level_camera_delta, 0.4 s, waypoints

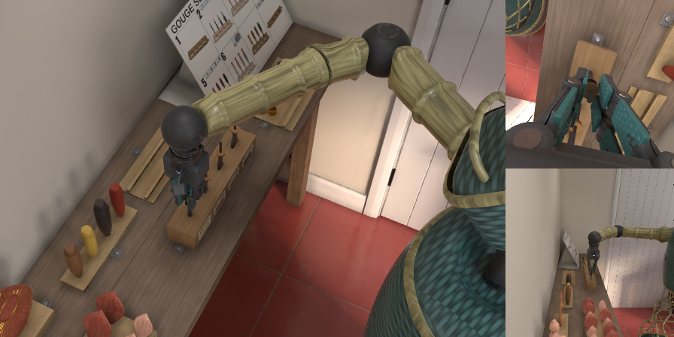R -95 1357 898, 1 100 0, -90 0 43, 16. Base. Camera 1497, 3 81 58, 100 -3 0

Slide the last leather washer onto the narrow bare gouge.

R500510500500500500492 B500500500
